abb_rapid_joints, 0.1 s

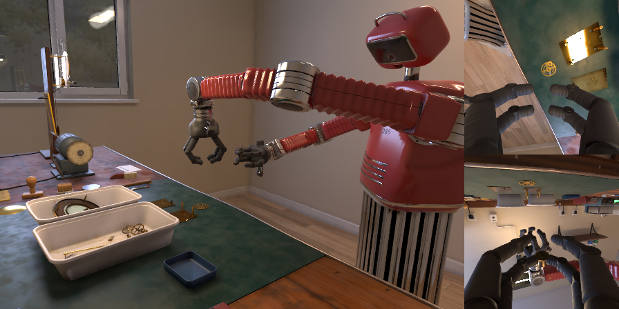R joints 48 61 -66 116 11 10 -37, 522 -94 141, 50 86 0, -86 50 0, 31, tips 18 -23 147, 18 23 146, -18 14 144, -18 -12 144. L joints 105 6 -105 52 -67 84 67, 633 22 147, -2 -10 -99, 92 40 -6, 22, tips 18 19 131, 18 -19 130, -18 -19 130, -18 19 131. Torso joints 452. Camera 440 992 375, 11 -97 -20, -99 -11 2
T_ROB_R: MoveAbsJ [48.0,60.5,-66.5,115.9,10.6,9.5,-37.1], vmax, fine, tool0;
T_ROB_R: g_MoveTo 30.5;
T_ROB_R: Set_thumb [18.4,-23.5,146.8];
T_ROB_R: Set_index [18.4,23.1,146.5];
T_ROB_R: Set_middle [-18.4,13.6,144.2];
T_ROB_R: Set_ring [-18.4,-12.4,143.6];
T_ROB_L: MoveAbsJ [105.4,6.3,-105.0,52.3,-66.7,84.0,67.1], vmax, fine, tool0;
T_ROB_L: g_MoveTo 21.7;
T_ROB_L: Set_thumb [18.4,18.8,130.6];
T_ROB_L: Set_index [18.4,-19.0,130.4];
T_ROB_L: Set_middle [-18.4,-18.7,130.4];
T_ROB_L: Set_ring [-18.4,18.6,130.8];
Set_torso [451.9];

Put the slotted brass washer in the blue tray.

T_ROB_R: g_MoveTo 30.4;
T_ROB_R: Set_thumb [18.4,-23.6,146.3];
T_ROB_R: Set_index [18.4,23.0,146.2];
T_ROB_R: Set_middle [-18.4,1.4,138.6];
T_ROB_R: Set_ring [-18.4,-0.6,138.2];
T_ROB_L: MoveAbsJ [102.1,7.0,-105.6,53.3,-69.5,80.5,57.7], vmax, fine, tool0;
T_ROB_L: g_MoveTo 21.8;
T_ROB_L: Set_thumb [18.4,18.1,130.4];
T_ROB_L: Set_index [18.4,-19.1,130.6];
T_ROB_L: Set_middle [-18.4,-18.8,130.3];
T_ROB_L: Set_ring [-18.4,18.7,130.7];
